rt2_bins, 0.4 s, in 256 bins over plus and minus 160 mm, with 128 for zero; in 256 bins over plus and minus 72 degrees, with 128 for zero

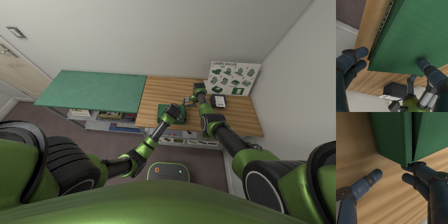R 672 -121 854, 1 54 -84, 2 84 54, 30, tips 0 -24 145, 12 23 147, -12 23 146. L 527 -58 913, 13 -37 -92, 92 40 -3, 80, tips 0 50 145, 12 -45 147, -12 -49 147. Base. Camera 101 4 1702, 49 3 -87, 7 -100 0

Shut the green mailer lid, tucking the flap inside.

0 128 128 128 128 128 128 194 128 128 128 128 128 128 128 128 128 126 128 119 125 133 127 93 128 128 128 128 128 128 128 129 128 128 128 128
